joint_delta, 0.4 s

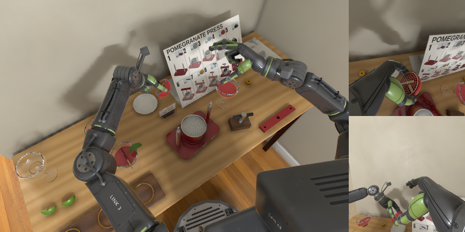R joints 54 53 -37 118 68 -31 55, 516 -96 391, 25 86 -45, 83 5 56, 96, tips 15 -9 124, 24 103 125, 7 103 125, -10 40 66, -21 39 59. L joints 84 27 -76 63 90 -66 68, 639 76 201, -22 -69 -69, -85 -22 48, 70, tips 15 -7 124, 24 -91 126, 6 -92 125, -10 -43 56, -22 -41 51. Torso joints 458. Base. Camera 96 190 915, 48 -15 -87, -33 -94 -2

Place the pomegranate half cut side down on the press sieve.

R476475511492462527529499t500500501i500500500m500500500r500500499l500500500 L466531581544639498568485t500487500i500508500m500506500r500500500l500500500 B500500500
